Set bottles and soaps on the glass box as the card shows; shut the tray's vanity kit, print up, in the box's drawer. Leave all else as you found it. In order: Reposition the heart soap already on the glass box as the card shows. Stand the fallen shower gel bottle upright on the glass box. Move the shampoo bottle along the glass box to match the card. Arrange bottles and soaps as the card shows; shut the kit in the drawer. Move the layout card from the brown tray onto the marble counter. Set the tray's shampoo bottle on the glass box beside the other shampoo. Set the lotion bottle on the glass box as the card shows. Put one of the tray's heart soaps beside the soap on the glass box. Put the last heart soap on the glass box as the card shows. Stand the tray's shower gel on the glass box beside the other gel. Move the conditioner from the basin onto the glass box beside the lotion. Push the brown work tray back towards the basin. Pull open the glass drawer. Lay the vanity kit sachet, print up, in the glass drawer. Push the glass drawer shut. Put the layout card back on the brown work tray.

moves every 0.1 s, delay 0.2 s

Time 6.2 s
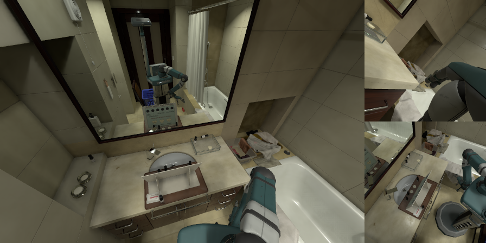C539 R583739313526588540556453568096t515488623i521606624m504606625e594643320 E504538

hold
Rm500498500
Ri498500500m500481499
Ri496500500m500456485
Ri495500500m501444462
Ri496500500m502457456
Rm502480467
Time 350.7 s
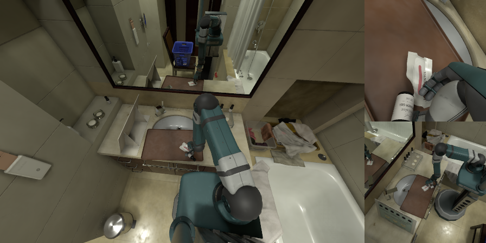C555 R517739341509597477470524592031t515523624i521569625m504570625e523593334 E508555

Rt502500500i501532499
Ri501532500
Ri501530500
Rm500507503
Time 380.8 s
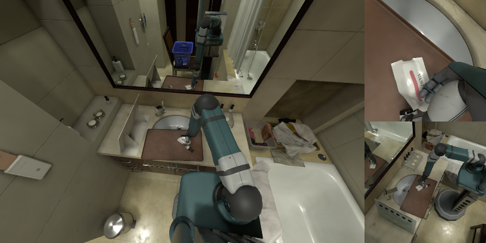C555 R510739361489591460504540591038t525510624i520563623m504564623e524595335 E508555

hold
hold
hold
hold
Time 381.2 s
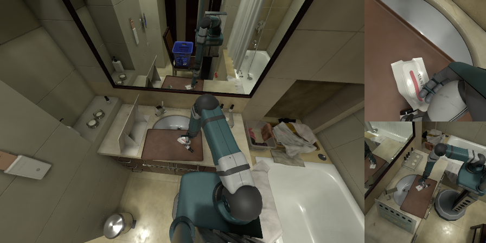C555 R510739361489591460504540591038t525510624i520563623m504563623e524595335 E508555

hold
hold
hold
hold
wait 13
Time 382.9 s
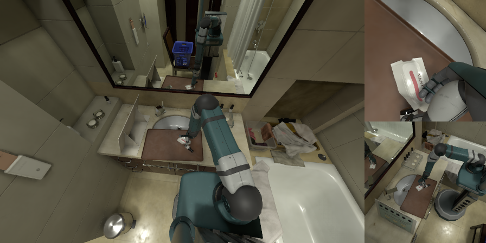C555 R510739361489591460504540591038t525510624i520563623m504563622e524595335 E508555

hold
hold
hold
hold
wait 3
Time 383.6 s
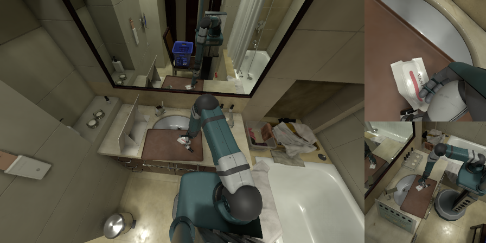C555 R510739361489591460504540591038t525510624i520563623m504563622e524595334 E508555

Rt491519499
hold
hold
hold
hold
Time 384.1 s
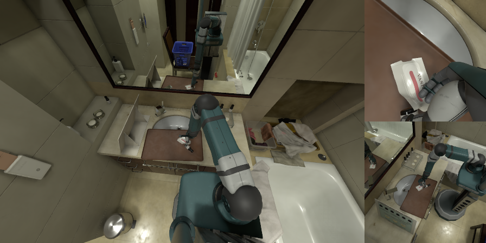C555 R510739361489591461504540592039t525509624i520563623m504564622e524595334 E508555

hold
hold
hold
hold
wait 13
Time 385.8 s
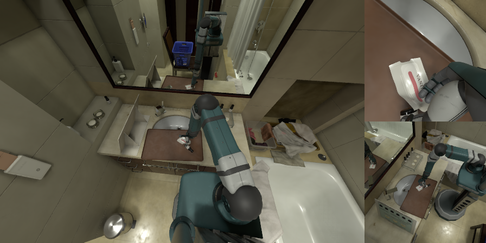C555 R510739361489591461504540592039t525509624i520563623m504564622e524595334 E508555

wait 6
R501501499
R502500497
R503498497
R504494498501500500500
R504496501500504501500
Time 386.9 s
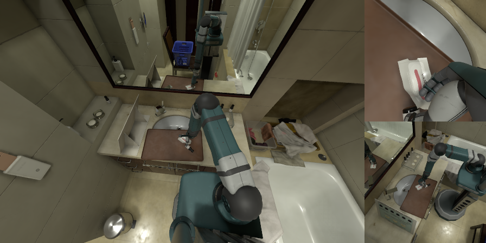C555 R510737359489591460504541591034t520519625i521568625m504568625e524592333 E508555

R503499502499509502500t497506499i500499500m500498500
R503501502498512502500i500498500
R503501502497512502500t499505499
R502501502498507501500i500498500m500498499
